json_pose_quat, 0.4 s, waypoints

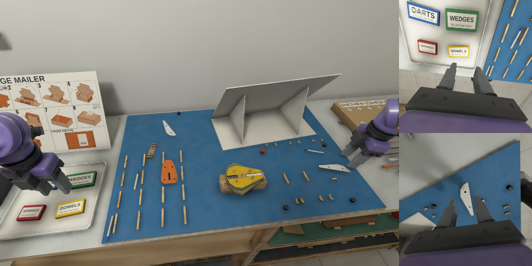R 569 -489 72, -1 10 -100, -100 7 1, 42. L 361 400 145, 0 0 -100, 14 -99 0, 42. Base. Camera 130 5 623, 69 4 -72, 6 -100 0
{"right": {"position": [0.569, -0.489, 0.072], "rotation": [0.031, -0.680, 0.731, 0.038], "gripper": 0.042}, "left": {"position": [0.361, 0.400, 0.145], "rotation": [0.002, 0.998, 0.070, 0.001], "gripper": 0.042}, "base": [0.000, 0.000, 0.000]}

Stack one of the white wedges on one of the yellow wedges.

{"right": {"position": [0.570, -0.492, 0.054], "rotation": [0.024, -0.683, 0.729, 0.044], "gripper": 0.036}, "left": {"rotation": [0.001, 0.998, 0.070, 0.001], "gripper": 0.043}}
